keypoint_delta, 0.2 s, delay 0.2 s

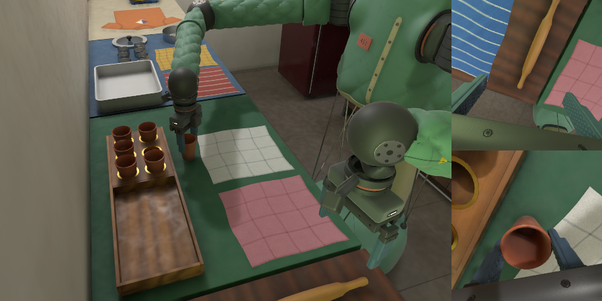R -119 650 888, 0 100 0, 46 0 89, 60. L 210 474 385, 0 100 0, -45 0 90, 110. Base. Camera 709, 0 61 79, 100 0 0

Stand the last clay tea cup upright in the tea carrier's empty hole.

R488452498505500508495500490 L500500500 B500500500
